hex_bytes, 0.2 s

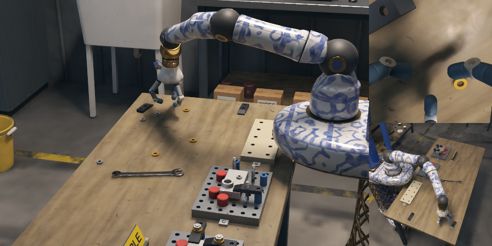R -75 909 2028, -5 100 5, 99 4 9, 48, tips 0 -32 132, 27 16 133, -28 16 133. Base. Camera 944, -1 44 90, 100 2 0

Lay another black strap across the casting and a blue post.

7FA80083C7917B4C7BA9E800800800800800800800800800800800800
